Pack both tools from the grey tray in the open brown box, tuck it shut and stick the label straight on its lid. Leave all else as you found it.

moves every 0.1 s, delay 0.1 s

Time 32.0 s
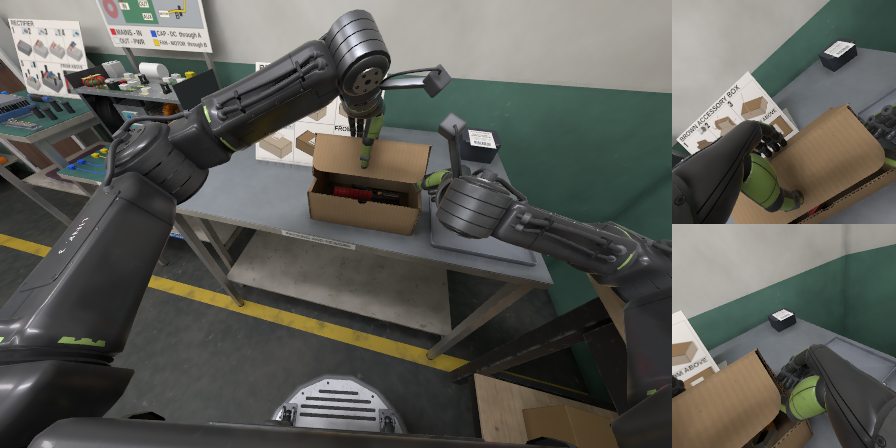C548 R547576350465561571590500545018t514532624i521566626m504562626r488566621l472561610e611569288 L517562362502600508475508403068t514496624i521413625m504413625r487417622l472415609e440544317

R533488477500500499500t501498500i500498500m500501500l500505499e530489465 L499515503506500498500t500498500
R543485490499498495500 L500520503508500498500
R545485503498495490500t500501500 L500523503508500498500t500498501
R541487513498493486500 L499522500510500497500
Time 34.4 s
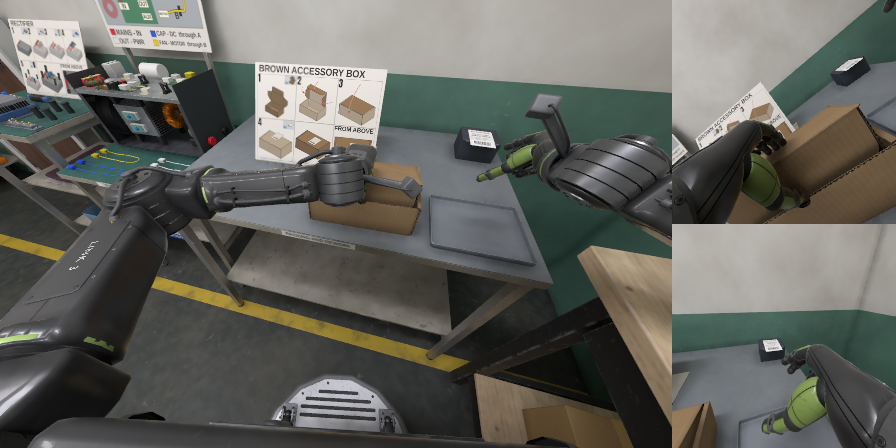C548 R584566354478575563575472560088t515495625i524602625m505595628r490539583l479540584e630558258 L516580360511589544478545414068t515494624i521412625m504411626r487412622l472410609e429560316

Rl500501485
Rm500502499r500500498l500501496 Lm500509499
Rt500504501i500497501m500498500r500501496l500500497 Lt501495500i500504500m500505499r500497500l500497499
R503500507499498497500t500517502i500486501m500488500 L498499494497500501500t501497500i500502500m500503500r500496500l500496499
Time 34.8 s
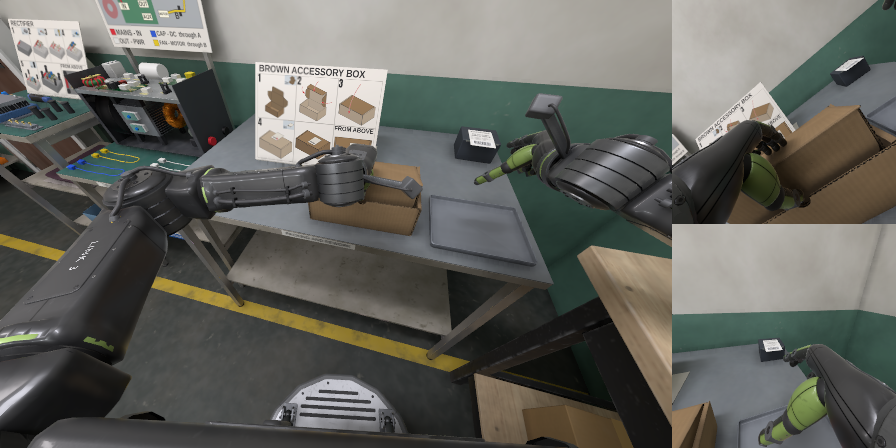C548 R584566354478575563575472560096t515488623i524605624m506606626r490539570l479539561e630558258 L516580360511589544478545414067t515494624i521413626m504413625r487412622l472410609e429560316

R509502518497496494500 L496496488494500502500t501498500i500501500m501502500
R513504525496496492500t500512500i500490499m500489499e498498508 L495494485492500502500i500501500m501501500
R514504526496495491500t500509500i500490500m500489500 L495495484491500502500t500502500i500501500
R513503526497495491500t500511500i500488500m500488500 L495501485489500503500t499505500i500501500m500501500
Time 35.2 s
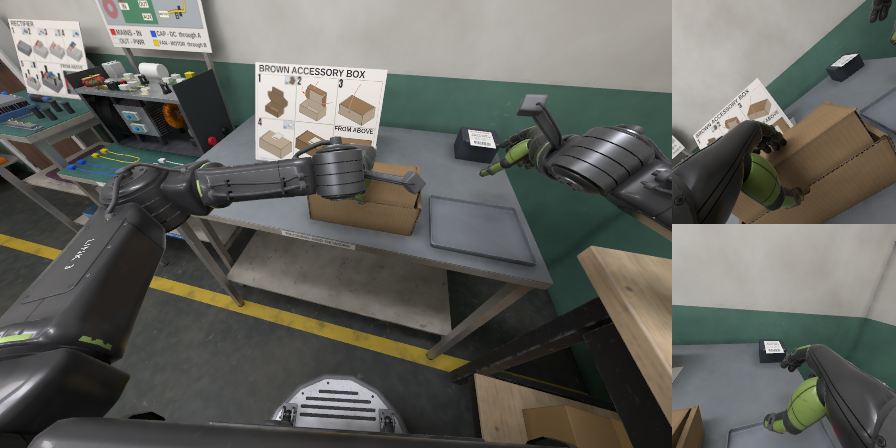C548 R589568362482579558569468565071t515506625i523590625m506592625r490540567l479539560e629559261 L515579355509593536477537410067t516493624i521411626m505411625r487408622l472408608e429558316

R514504526497495491500t500505500i500489500m500488500 L496507488487500504500i500501500
R514504526497495491500t500503500i500495500m500495500 L497511492486500504500t499503500i500500501m500501500
R514504525497495491500t500502500i500498500m500495500 L498511495488500503500i500499500
R513504525497496491500 L498510496491500502500m500501500
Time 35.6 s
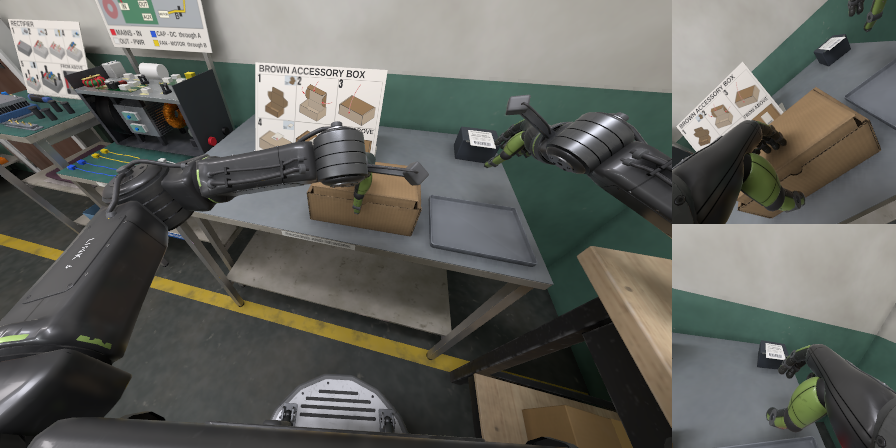C548 R595570373488584553559463572052t515513625i523578626m506580625r490540567l479539560e627559266 L514582350505598518475519405073t515498625i521410626m504409625r487408622l472408608e430557316

R513504525497496491500t500503500 L498509496493500502500i500499499
R513504526497495491500t500503499i500497499m500498499r500500499 L498510498495500501500i500498500m499502500
R514505526496495491500t500501500i500499500m501500500 L499510498497500501500m499502500
R514505526496495491500 L499509499i500499500
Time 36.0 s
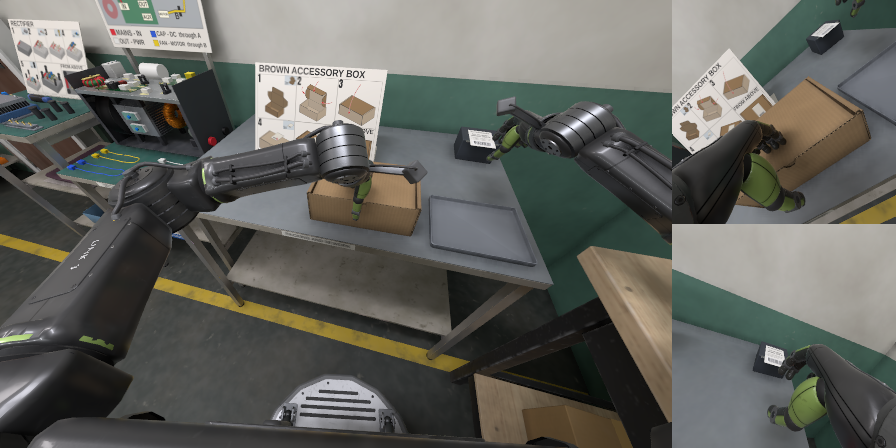C548 R602573385496588547548460578045t515516624i523576625m506577625r490540566l479539560e623559273 L514586349503599510475511404075t515498625i521409626m504408624r487408622l472408608e431559316

R513505526497495491500m500501500
R513505526497496491500e488495517 L498497500498505499500
R514505526497496491500 L497481501499512498500m500502502
R514504526497495491500t500501500 L496472508501517497500
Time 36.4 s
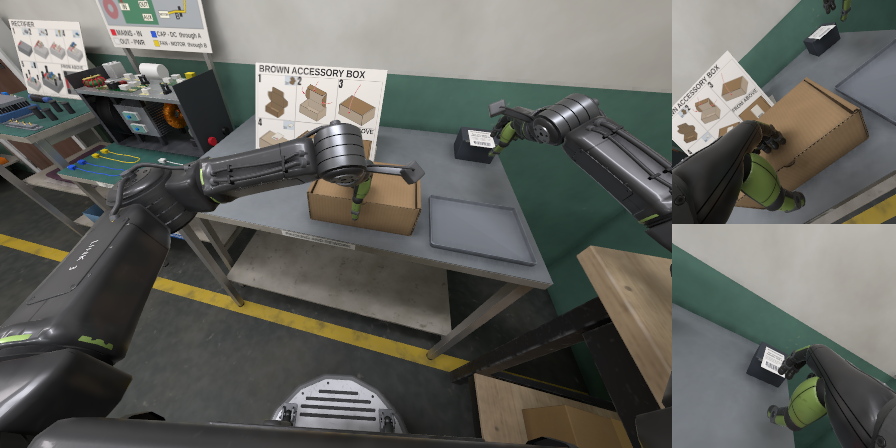C548 R608576396505591542537459584047t515516625i523577625m506578625r490540566l479539559e618558281 L513585349504599510470511405074t515498624i521408625m503409625r487408622l472408608e430559316

R512504524497495492500 L495475515503519496500m500499500
R509502517498497494500 L492485525503519496500e481499495
L491493531503518496500
R500498500 L490495534503518495500
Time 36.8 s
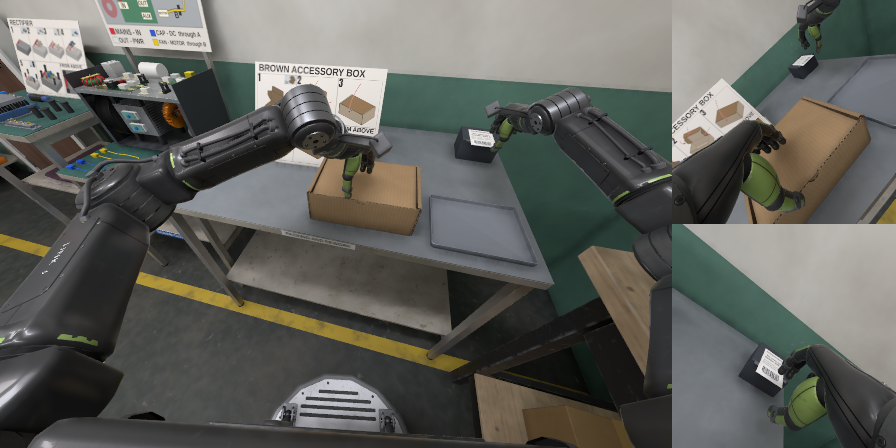C548 R614577405512592538528460587046t515516625i523577625m506578625r490540566l479539559e611556289 L511576359512599511443516419075t515498624i521408625m503409625r487408622l472408608e421557313

L490496535504518495500
L490497536504518496500
L490497536504518496500
L490496536504518496500
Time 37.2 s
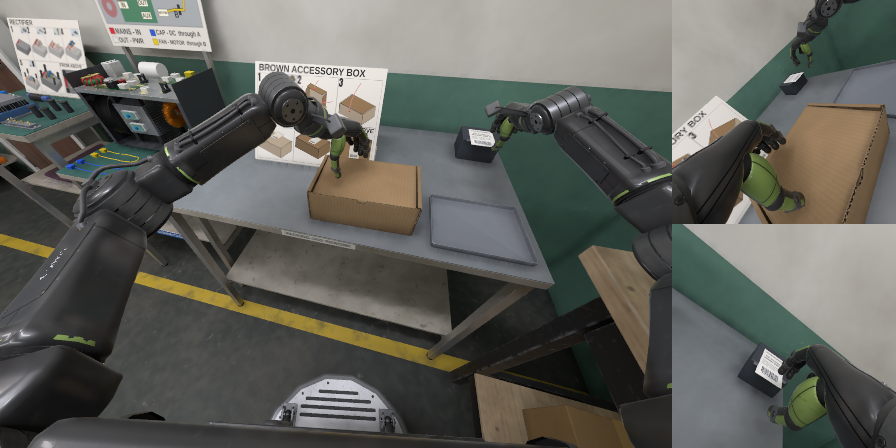C548 R614577405512591539528459587046t515516625i523577625m506578625r490540566l479539559e611556289 L508575373520597511427523436075t515498624i521408625m503409625r487408622l472408608e420559313

L489497536504518496500
L493498524503512497500
L496499509502505499500
hold
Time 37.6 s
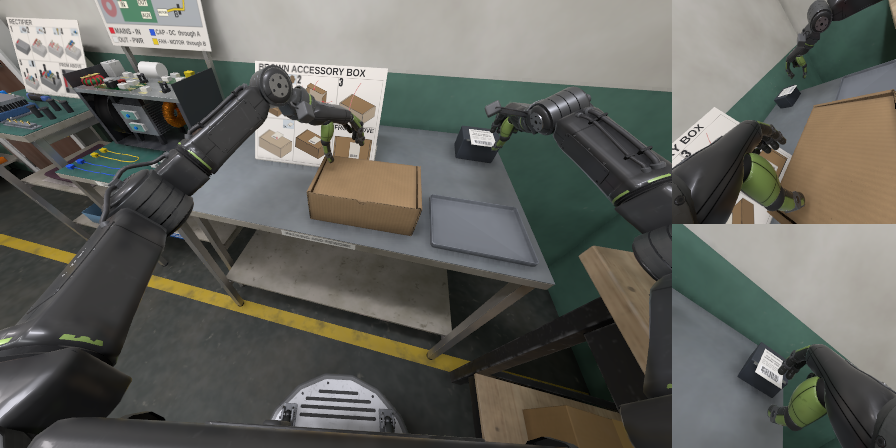C548 R614577405512591539528459587046t515516625i523577625m506578625r490540566l479539559e611556289 L505574385528596509416529454075t515498624i521408625m503409625r487408622l472408608e428560315

hold
R503513509507500497500t500503500i500497500m500498501 L498499499502504499500t500498500i500502500m501502500r500502500l500503501
R508528520513500495500t500506500i500495500m500496501 L497499500502509498500t500489500i500512500m501512500r500512500l500512501
R509534525515500495500i500495500m500495500 L497500500502511497500t500488500i500512500m500512500r500512500l500512501
